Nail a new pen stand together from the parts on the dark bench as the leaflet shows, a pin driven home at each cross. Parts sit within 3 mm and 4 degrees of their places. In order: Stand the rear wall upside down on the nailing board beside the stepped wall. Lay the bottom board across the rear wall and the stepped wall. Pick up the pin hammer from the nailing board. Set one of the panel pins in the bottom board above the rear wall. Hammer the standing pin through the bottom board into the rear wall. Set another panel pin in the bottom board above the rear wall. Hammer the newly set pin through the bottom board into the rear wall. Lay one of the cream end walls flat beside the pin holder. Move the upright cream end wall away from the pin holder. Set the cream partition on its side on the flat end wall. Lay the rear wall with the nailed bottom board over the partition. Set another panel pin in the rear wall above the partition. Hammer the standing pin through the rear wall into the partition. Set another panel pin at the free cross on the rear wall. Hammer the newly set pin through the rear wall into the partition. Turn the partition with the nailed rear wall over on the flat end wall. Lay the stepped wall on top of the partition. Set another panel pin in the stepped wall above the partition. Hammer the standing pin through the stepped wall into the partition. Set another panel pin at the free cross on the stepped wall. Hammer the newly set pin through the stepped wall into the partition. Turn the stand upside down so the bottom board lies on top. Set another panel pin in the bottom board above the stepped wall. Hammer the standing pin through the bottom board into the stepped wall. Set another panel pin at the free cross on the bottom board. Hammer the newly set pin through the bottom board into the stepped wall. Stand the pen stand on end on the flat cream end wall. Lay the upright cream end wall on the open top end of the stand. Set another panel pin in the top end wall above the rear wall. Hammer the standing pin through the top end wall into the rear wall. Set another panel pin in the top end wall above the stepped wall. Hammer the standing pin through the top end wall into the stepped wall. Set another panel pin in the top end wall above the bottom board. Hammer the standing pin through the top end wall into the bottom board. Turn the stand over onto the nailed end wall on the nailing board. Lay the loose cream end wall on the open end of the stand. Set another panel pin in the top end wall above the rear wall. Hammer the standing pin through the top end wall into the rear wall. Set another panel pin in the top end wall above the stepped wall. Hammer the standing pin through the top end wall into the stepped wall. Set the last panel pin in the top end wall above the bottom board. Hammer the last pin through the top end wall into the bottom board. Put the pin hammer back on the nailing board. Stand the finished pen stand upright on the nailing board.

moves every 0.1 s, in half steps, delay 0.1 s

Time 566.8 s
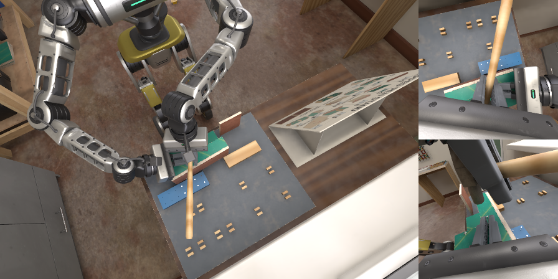C570 R477674297586542529532501405005e370641321 L478659288502594465400502498012e510614371

hold
R500500498
R500498498
R498498498
R496498499
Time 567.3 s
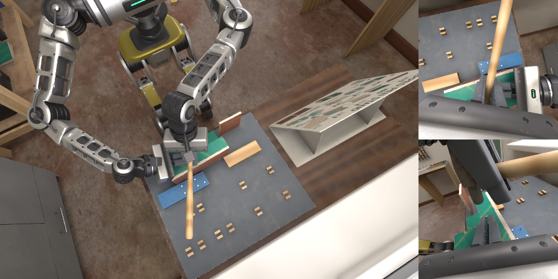C570 R477674297586542529532501405005e370641321 L478659288502594465400502498012e510614371

R496502499
R498506498500500500495
R500506500
hold
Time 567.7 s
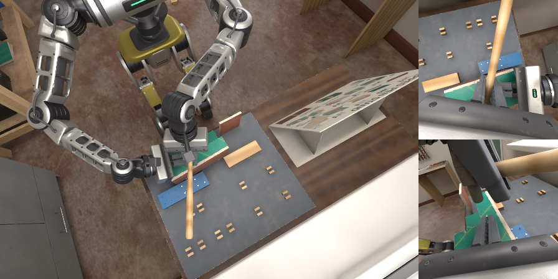C570 R476674297586542529532501405001e370641321 L478659288502594465400502498012e510614371

hold
R500506500
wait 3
L500510498
L505570495
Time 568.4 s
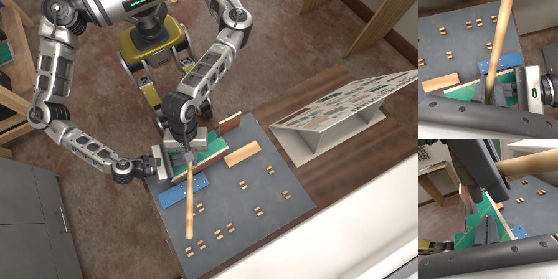C570 R476674297586542529532501405001e370641321 L477659288502594465400502498012e510614371

L507612494
L502524498
L496440503
L501494494
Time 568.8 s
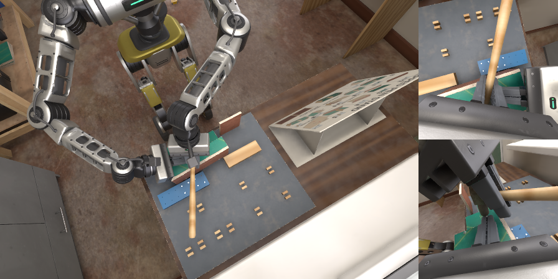C570 R476674297586542529532501405001e370641321 L478666288502594466400501498012e509619371

L506578499
L502528500
L496440503502498500500
L499496496
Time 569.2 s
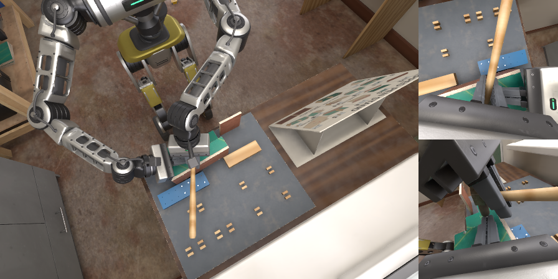C570 R476674297586542529532501405001e370641321 L478667287502594466400501498012e509619371

L504582501
L502528502
L496426503
L493414495
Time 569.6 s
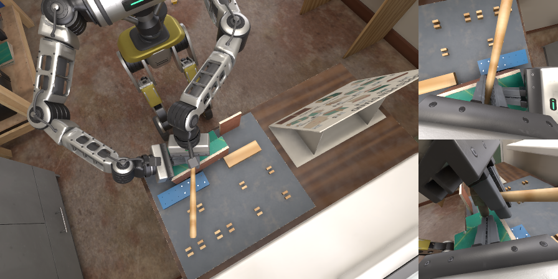C570 R476674297586542529532501405001e370641321 L478667288502594466400501497012e509619371

L495452503
hold
hold
hold
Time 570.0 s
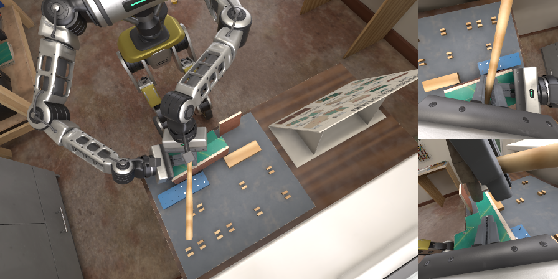C570 R476674297586542529532501405001e370641321 L477658288502594465400501498012e509613370

hold
R500500500500500500500
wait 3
R500500500500500500512
hold
hold
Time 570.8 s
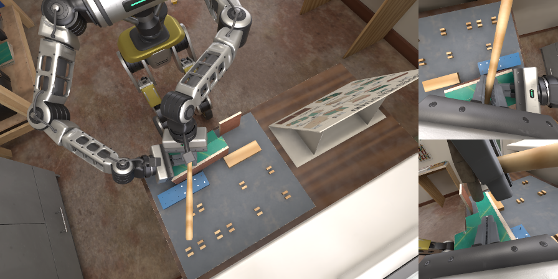C570 R476674297586542530532501405012e370641321 L477657288502594465400501497012e509613370

hold
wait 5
R500498500
R495496497498500502500
R487496495
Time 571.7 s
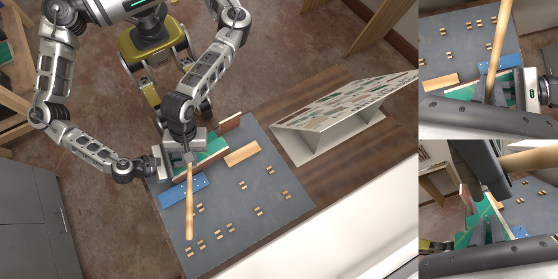C570 R476673297586542530532501405013e370641321 L477657288502594465400501498012e509613370

R481496496498500500500 L500498500
R487498498
R493500506
R490500522
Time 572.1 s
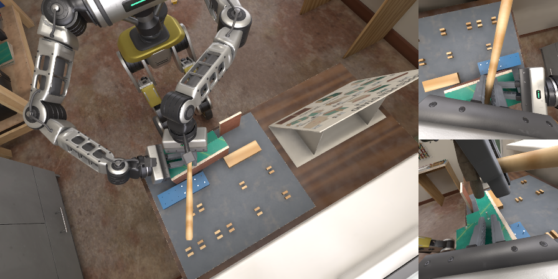C570 R473673296586543529532500405013e368640321 L477657288502594466400501497012e509613370

R489500535500500500487
R502502532
R513506522
R513512512
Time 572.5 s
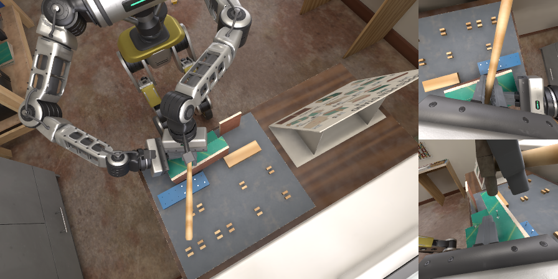C570 R473673302586543529532500405000e364640322 L477657288502594465400501497012e509613370

R505514503
R498512500500500500500
hold
R498512500
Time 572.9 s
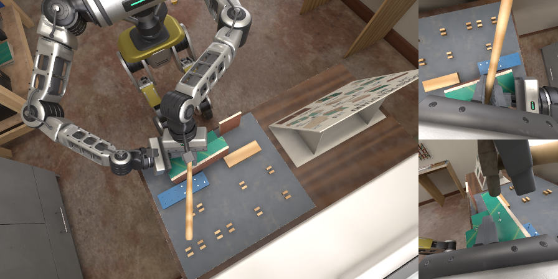C570 R474674303586542529532500405000e365641322 L477657288502594465400501498012e509613370

hold
L500502498
L497510496500500498500
L495514497499502496500
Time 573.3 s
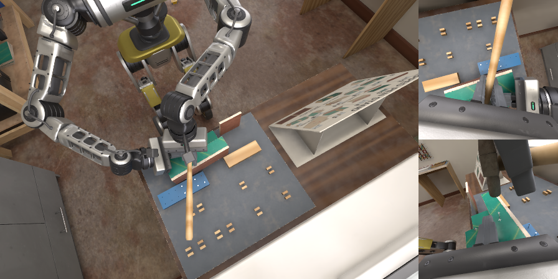C570 R474674303586541529532500405000e365641322 L477658287502594465400501497012e509613370

L496510499
L502528502
L509586504
L509588502
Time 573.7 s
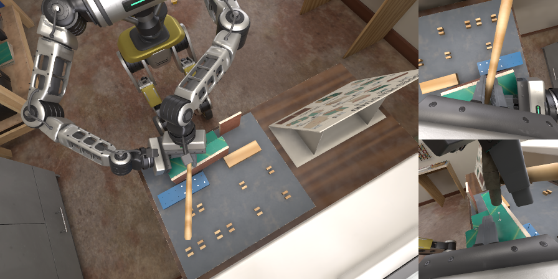C570 R474674303586541529532500405000e365641322 L477664287503594465400503498012e508615370

L498480498
L493448495
L501524496
L507574505
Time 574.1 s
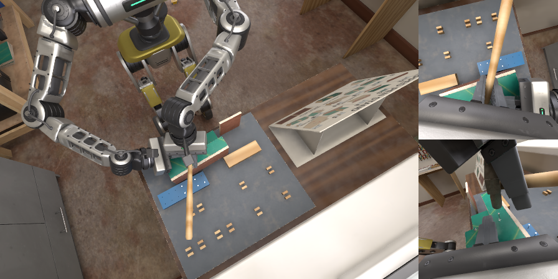C570 R474674303586541529532500405000e365641322 L477663287503594465400503498012e509616370

L500478498500498500500
L493440495
L502528498
L509588504
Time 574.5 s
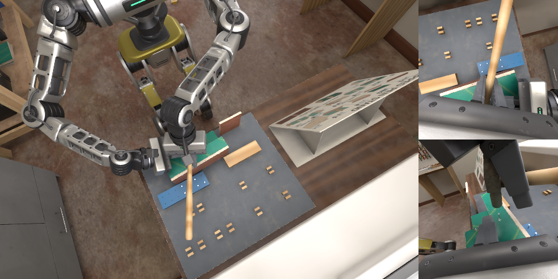C570 R474674303586541529532500405000e365641322 L477663287504593465400503498012e508615370

L502480498
L493434495
L499530496
L507596505
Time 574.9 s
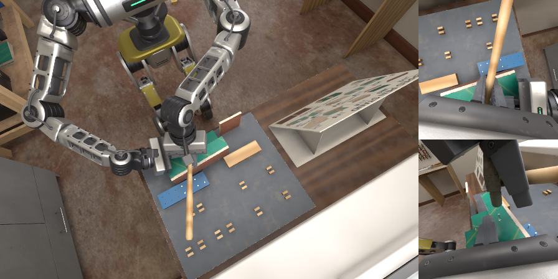C570 R474674303586541529532500405000e365641322 L477662287504593465400503498012e509615370

L502484498
L491400494
L490404490
L496462501
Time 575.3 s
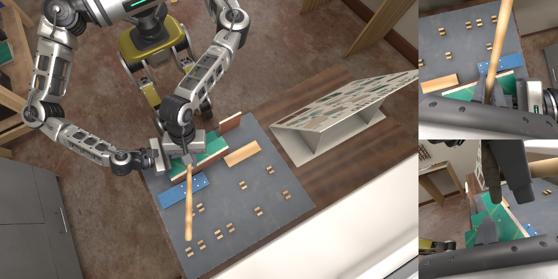C570 R474674303586541529532500405000e365641322 L476657287504594465400503498012e508614370

hold
hold
hold
L500490498
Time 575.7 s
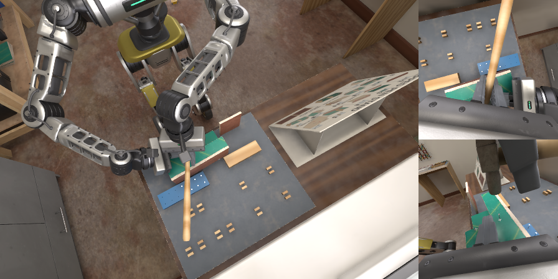C570 R474674303586541529532500405000e365641322 L476656287504594465400503498012e508611370

L500482498500500498500
L498484500
L500512500
L511610504
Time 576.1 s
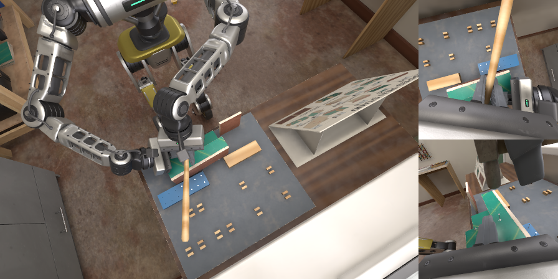C570 R474674303586541529532500405000e365641322 L476653287505593465400504498012e507610370

L518678507
L505546503
L492408502
L496488491
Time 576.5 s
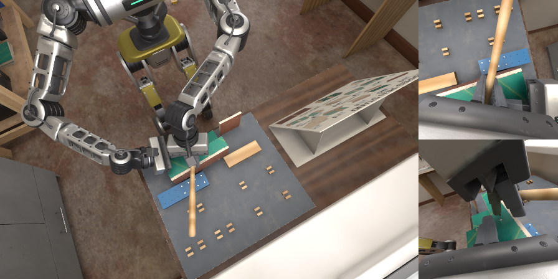C570 R474674303586541529532500405000e365641322 L477666288504594465400504498012e509618371

L507616507
L505542503
L494408499
L496486491
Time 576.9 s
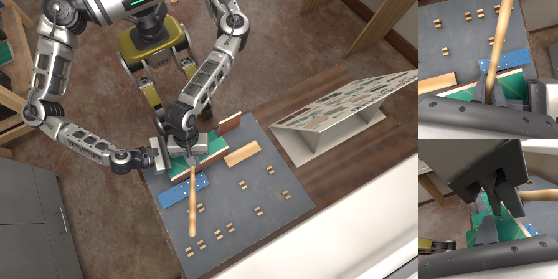C570 R474674303586541529532500405000e365641322 L477667288504594465400504497012e509618371

L507614507
L505542503
L494408499
L496486491
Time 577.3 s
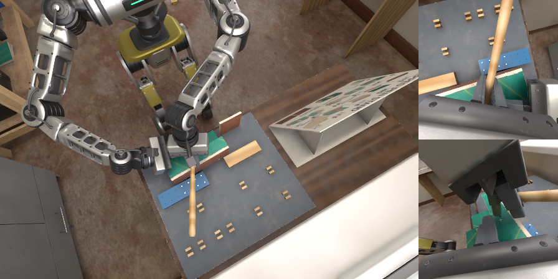C570 R474674303586541529532500405000e365641322 L477667288504594465400504497012e509618371

L507614507e504568507
L505542503e505530505
L492390500e493442493
L487374486
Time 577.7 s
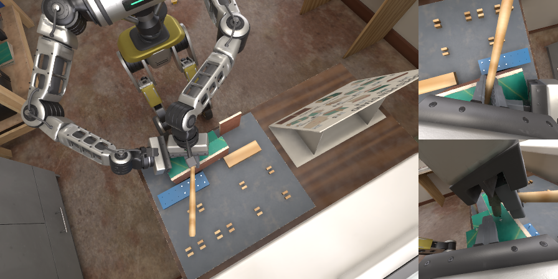C570 R474674303586541529532500405000e365641322 L477667288504594465400504498012e509619371

L492436500
hold
hold
hold
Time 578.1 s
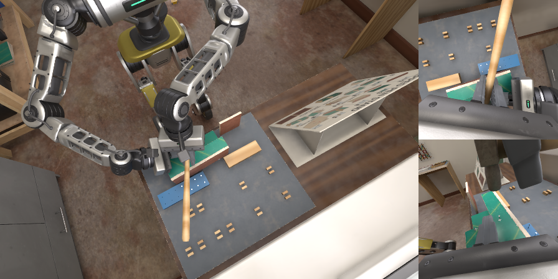C570 R474674303586541529532500405000e365641322 L476654287505593465400504497012e507611370

hold
L509614504
L516692509
L505560503
L492408500
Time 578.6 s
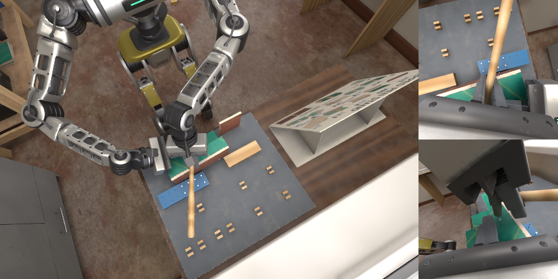C570 R474674303586541529532500405000e365641322 L478671287504593464400504498012e509620371

L498488490
L510620508
L505544503
L492408500
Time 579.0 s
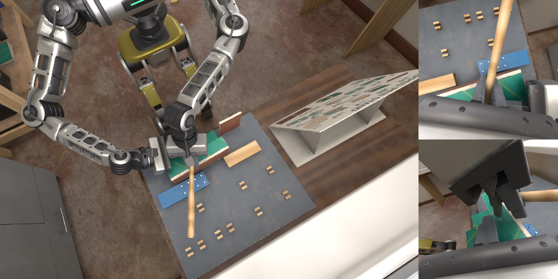C570 R474674303586541529532500405000e365641322 L478672287504593464400504498012e509620371

L496488491
L510618508
L507542503
L494408499
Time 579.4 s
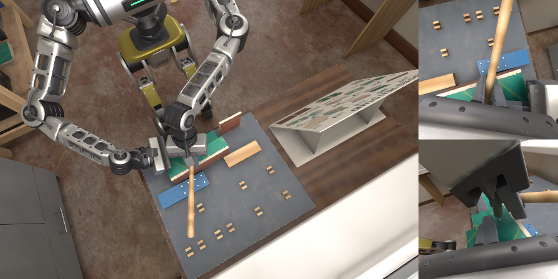C570 R474674303586541529532500405000e364641322 L478672287504593464400504498012e509620371

L496488491
L508618509
L505544503
L494410499
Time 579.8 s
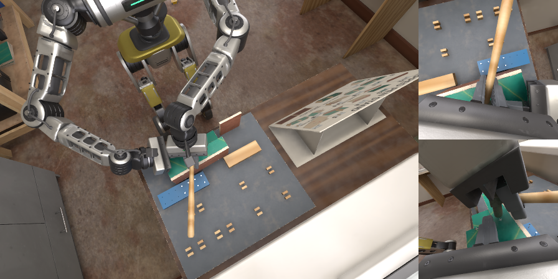C570 R474674303586541529532500405000e365641322 L478672287504593463400504498012e509620371

L496488491
L508618509
L507542503
L492392500
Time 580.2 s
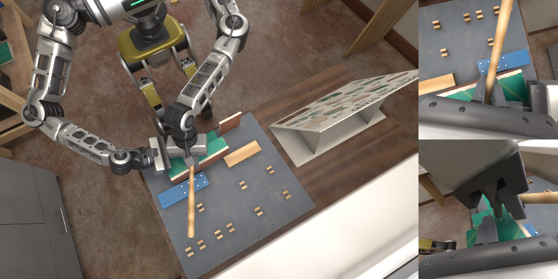C570 R474674303586541529532500405000e365641322 L477672287504593463400504498012e509620371

L487374486
L490434502
L500492500
hold
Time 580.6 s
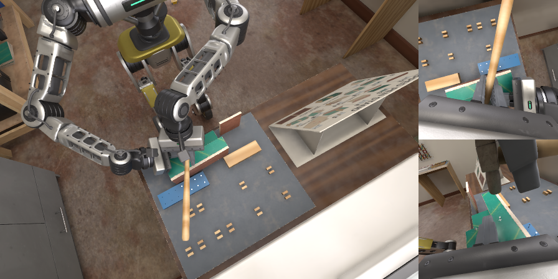C570 R474674303586541529532500405000e365641322 L476655288505593464400504498012e508611370

hold
hold
hold
L509616504
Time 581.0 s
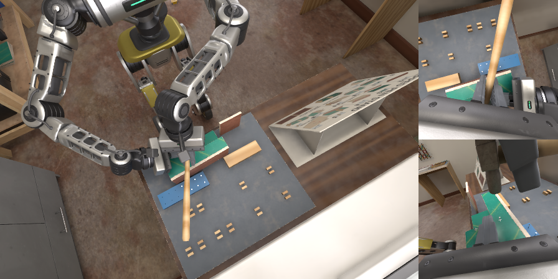C570 R474674303586541529532500405000e365641322 L476655287505593465400504498012e508611370

L516694509
L505560503502500500500
L492406500
L496490491
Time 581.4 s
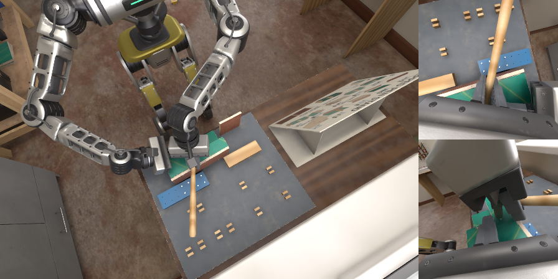C570 R474674303586542529532500405000e365641322 L478672289504594467400504497012e509619371

L510622508
L505544503e505528505
R500504498500500500500 L501504496
hold
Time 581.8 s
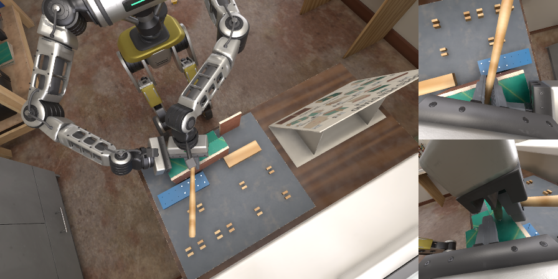C570 R474674303586541529532500405000e365641322 L478673288505594465400504497012e508619371

L500504498
L500504498498500500500
hold
L502504500
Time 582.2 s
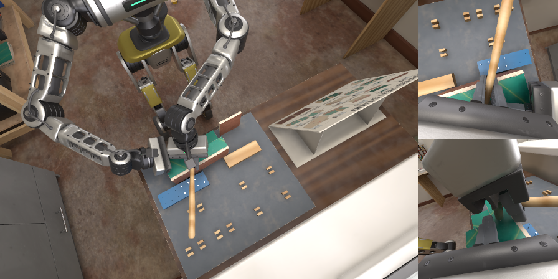C570 R474674303587541529532500405000e364641323 L477672287505594465400504497012e508619370

L502502500
L500488498
L498468498
R500504500 L493444497
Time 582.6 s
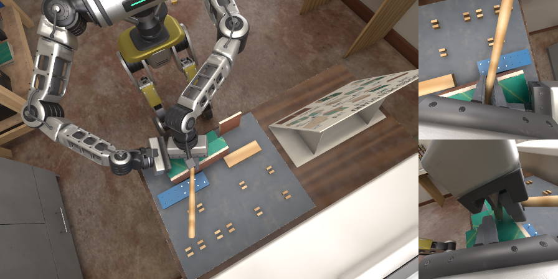C570 R474674303587541529532500405000e364641323 L477672287505594465400504497012e508619371

L493432497
L493440497502500502500
L496456499
L498476498
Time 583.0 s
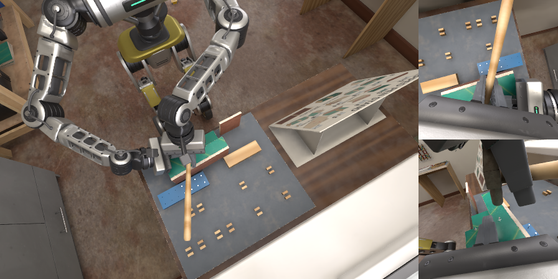C570 R474674303587541529532500405000e364641322 L476660287504594465400504498012e507613370

L500502500
L509602504
L518686507
L507566503
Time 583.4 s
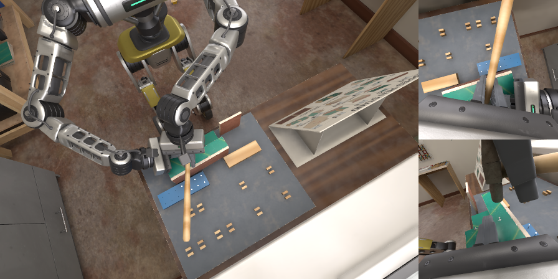C570 R474674303587541529532500405000e364641322 L476664287504594466400504498012e507615370

R500502498500500500500 L500500498
hold
L502502498498500500500
hold
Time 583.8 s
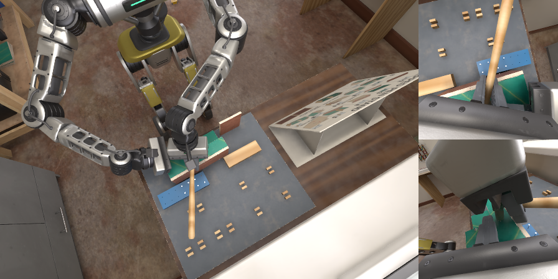C570 R474674303587541529532500405000e364641323 L477673287504594466400503498012e507619370

R500502500
L500502498
L500488498
L498470498
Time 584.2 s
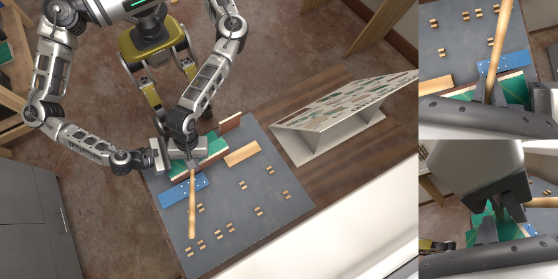C570 R474674303587541529532500405000e364641323 L477673287504594466400503498012e508619370

L495446497
L494430499
L494432499500500502500
L494448499
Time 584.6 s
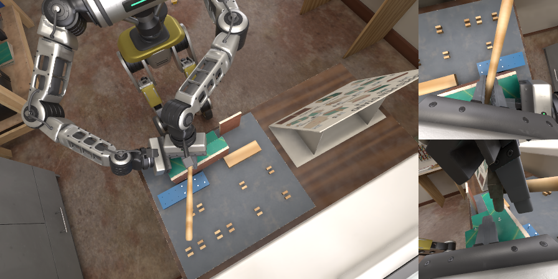C570 R474674303587541529532500405000e364641323 L476663287504594465400503498012e508614370

L496472499
L498492500
L509584502
L520696506
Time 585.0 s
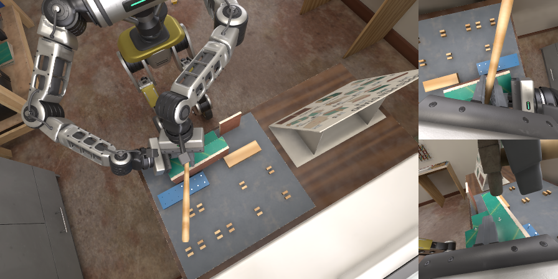C570 R474674303587541529532500405000e364641323 L476656287503594465400502497012e507611370

L511610506
L492404502
L499502484492500500500
hold
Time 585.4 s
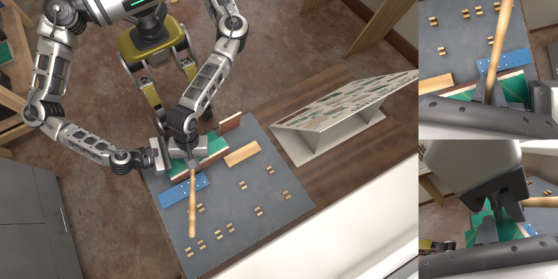C570 R474674303587541529532500405000e364641323 L477668287503594466400502497012e508617370

hold
hold
L500504500500500500500
L500502500
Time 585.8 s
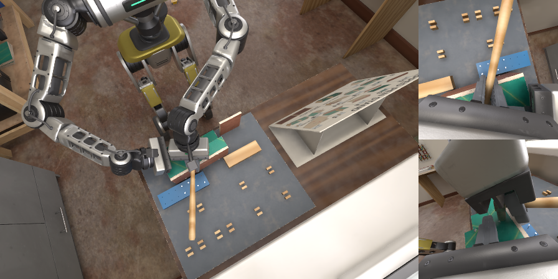C570 R474674303587541529532500405000e364641323 L478673286503593464400502498012e508620370

L498484502
L496464503502500500500
L495452505
L491456506
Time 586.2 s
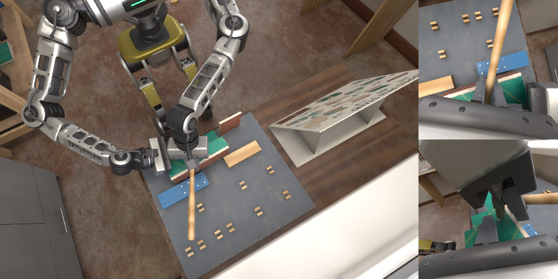C570 R474674303587541529532500405000e364641323 L477670286503594465400502498012e508618370

L497472505502498500500
L498490502
hold
hold
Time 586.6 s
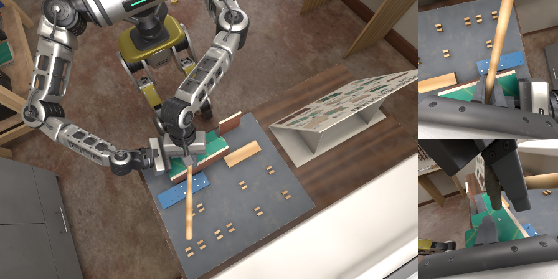C570 R474674303587541529532500405000e364641323 L476664288503594466400502497012e508615370

L502518500
L504536501
L504544501500502498500
L502540502
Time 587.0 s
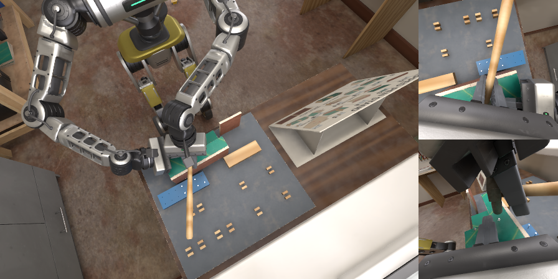C570 R474674303587541529532500405000e364641323 L476668288503594466400502497012e508616370

L500532500
L502522500
L500514500
hold
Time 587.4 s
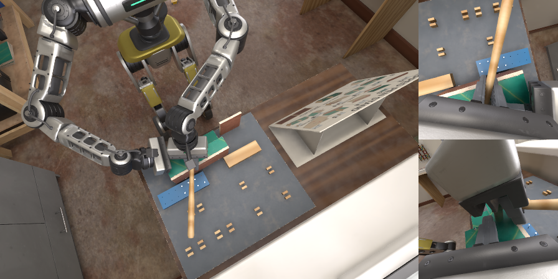C570 R474674303587541529532500405000e364641323 L477673288504594466400503498012e508619370

hold
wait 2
L502516500
L502520498
L502530498
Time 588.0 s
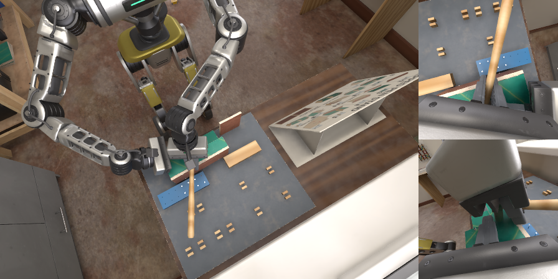C570 R474674303587541529532500405000e364641323 L477673288504594466400503498012e508619370

L502540498
L504548499
L504554499
hold
